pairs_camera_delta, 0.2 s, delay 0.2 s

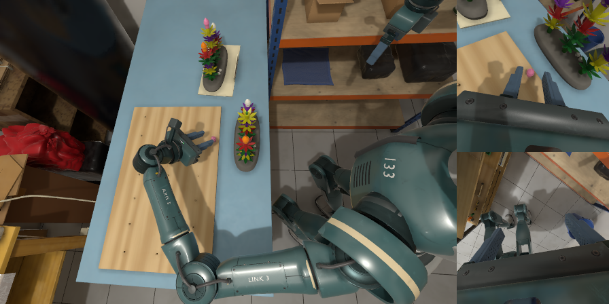R 443 -296 576, 8 33 94, 73 -66 17, 110. L -76 -44 668, 61 -30 73, 69 66 -30, 35. Base. Camera 681, -9 -33 -94

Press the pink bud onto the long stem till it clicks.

R: position x=+0 y=+0 z=+0 | L: position x=+14 y=+0 z=+33 rotation rx=+0.0 ry=-0.1 rz=-0.1 | base forward=+0 left=+0 turn_left=+0.0
